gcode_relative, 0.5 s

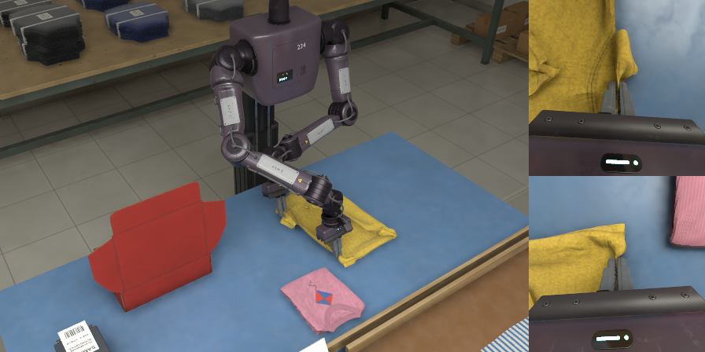R 583 -136 16, 21 6 -98, 0 -100 -6, 3. L 317 -167 19, 37 -7 -93, 0 -100 7, 4. Base. Camera 1588 -1091 1350, -67 45 -60, 56 83 -1

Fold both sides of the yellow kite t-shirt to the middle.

T1 G91 G1 X0.5 Y0.4 Z0.2 A0.0 B0.0 C0.0 S0.0
T2 G91 G1 X0.0 Y0.0 Z0.0 A0.0 B0.0 C0.0 S2.0
